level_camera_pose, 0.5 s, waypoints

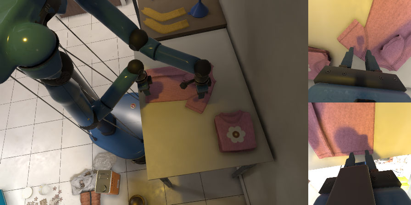R -191 1051 578, 7 100 1, 11 0 -99, 33. L 86 1035 533, 0 100 0, -11 0 99, 37. Base. Camera 1108, -13 89 43, 99 14 0
R452763395507600501511500401033 L521759383500600500489500599037 B500500500

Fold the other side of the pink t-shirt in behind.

B500500445
